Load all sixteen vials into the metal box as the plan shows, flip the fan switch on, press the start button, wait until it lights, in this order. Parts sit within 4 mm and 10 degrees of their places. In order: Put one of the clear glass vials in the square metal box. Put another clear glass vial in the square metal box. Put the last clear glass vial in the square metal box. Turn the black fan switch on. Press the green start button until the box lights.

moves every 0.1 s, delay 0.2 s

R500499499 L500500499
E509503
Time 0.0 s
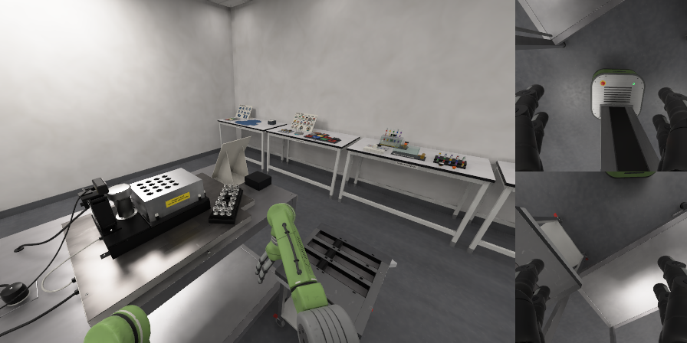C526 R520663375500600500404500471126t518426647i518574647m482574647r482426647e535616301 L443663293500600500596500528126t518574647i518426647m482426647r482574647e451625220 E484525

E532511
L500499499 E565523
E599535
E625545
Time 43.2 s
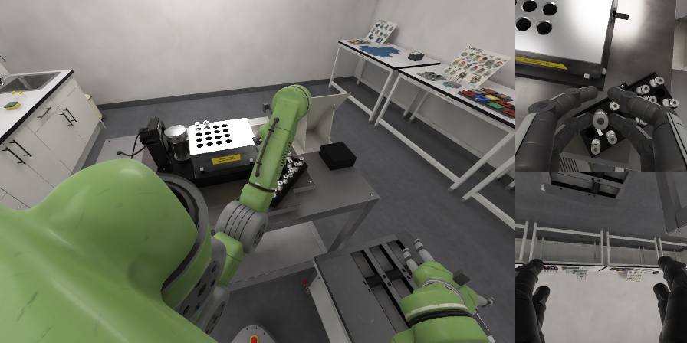C547 R611627287569557544446500584126t518426647i518574647m482574647r482426647e547643207 L507609387479587545591500542010t518514645i518488645m482484646r482516646e492606305 E542546

L457476536501486501500
L455482538501485500500
L454487538501485500500
L453492539502485500500
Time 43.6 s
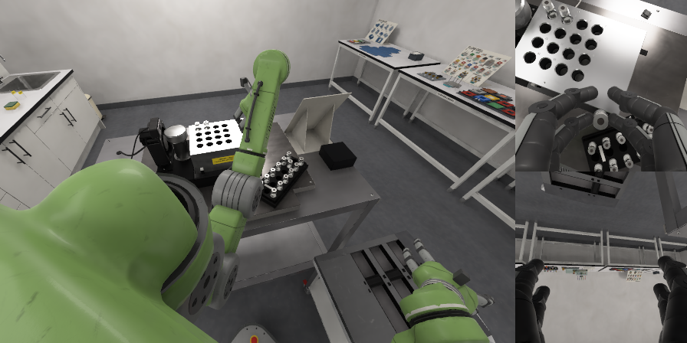C547 R611627287569557544446500584126t518426647i518574647m482574647r482426647e547643206 L489597402470587540581501559010t518514645i518488645m482484646r482516646e490592318 E542546

L453497539502485500500
L454502539502485500500
L458507535502486501500
L464511530502488501500
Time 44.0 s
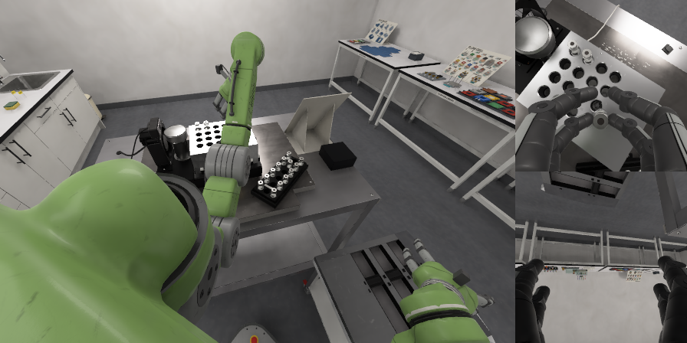C547 R611627287569557544446500584126t518426647i518574647m482574647r482426647e547643206 L469595418463587532565501576010t518514645i518488645m482484646r482516646e484584333 E542546

L472514523502491500500
L481515515502494500500
L489515508502497500500
L496513503
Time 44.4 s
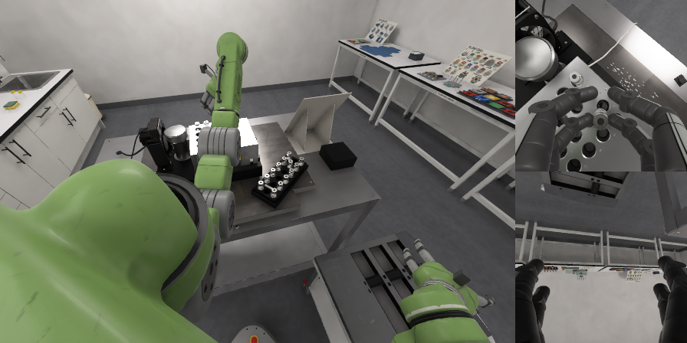C547 R611627286569557544446500584126t518426647i518574647m482574647r482426647e548643206 L455599430457587525552501586010t518514645i518488645m482484646r482516646e478579344 E542546

L499509500501500500500
hold
hold
hold
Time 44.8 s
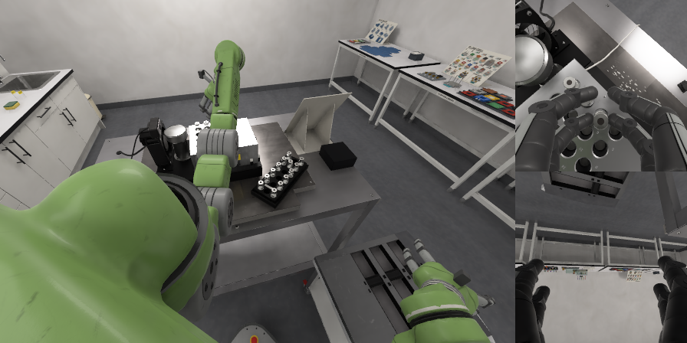C547 R611627286569557544446500584126t518426647i518574647m482574647r482426647e548643206 L453604432457587525550500587010t518514645i518488645m482484646r482516646e476582346 E542546

hold
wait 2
L501498497
hold
hold
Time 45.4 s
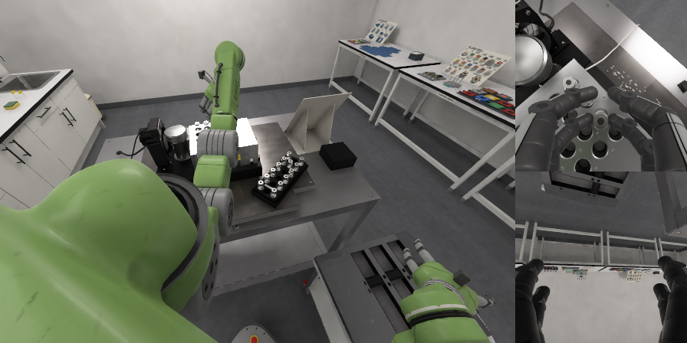C547 R611627286569557544446500584126t518426647i518574647m482574647r482426647e548643206 L453604432457587525550500586010t518514645i518488645m482484646r482516646e476582346 E542546

hold
L500503499
L500508499
L500512499
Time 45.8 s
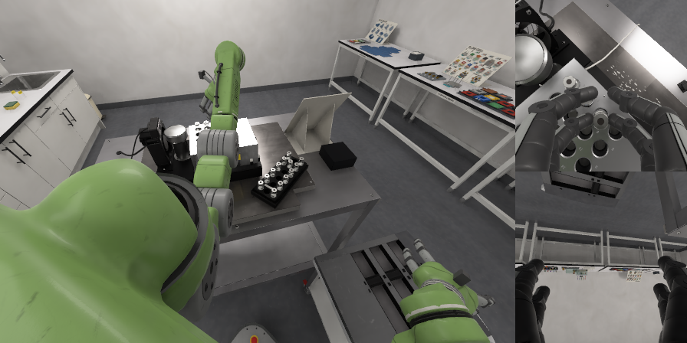C547 R611627286569557544446500584126t518426647i518574647m482574647r482426647e548643206 L453604432457587525550500586010t518514645i518488645m482484646r482516646e476582346 E542546

L500513498
L500511498
L500509498
L500504498
